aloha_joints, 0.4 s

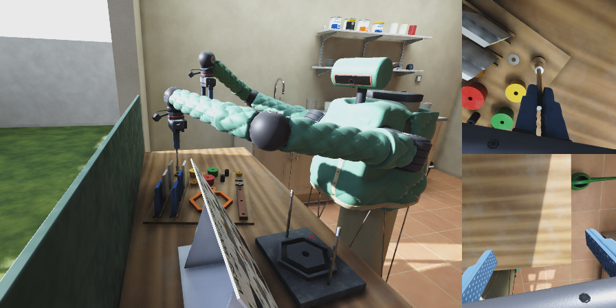R joints 132 80 -101 111 -72 116 -146, 568 -558 1174, 0 0 -100, 0 -100 0, 110. L joints 101 -3 -88 69 99 -95 73, 792 -290 1013, 0 0 -100, 0 -100 0, 7. Torso joints 529. Camera 991 786 1344, -37 -87 -32, -92 38 3
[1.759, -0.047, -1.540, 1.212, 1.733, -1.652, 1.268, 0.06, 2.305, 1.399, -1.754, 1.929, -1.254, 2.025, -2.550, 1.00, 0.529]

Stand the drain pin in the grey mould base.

[1.768, -0.048, -1.530, 1.204, 1.739, -1.666, 1.264, 0.00, 2.305, 1.398, -1.754, 1.929, -1.254, 2.025, -2.550, 1.00, 0.529]
